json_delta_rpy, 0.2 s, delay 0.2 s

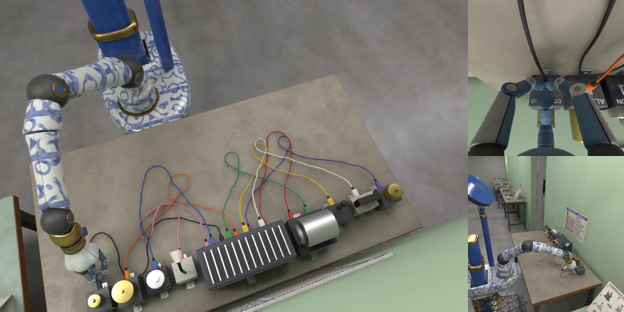R 679 -251 45, 53 0 -85, 42 87 26, 10, tips 0 -10 144, 7 4 145, 18 -11 95. Base. Camera 857 83 1086, -37 15 -92, 34 94 2

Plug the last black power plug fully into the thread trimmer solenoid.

{"arm": {"grip": 0.13, "thumb": {"thumb_x": 0.0, "thumb_y": 5.0, "thumb_z": -3.4}}}
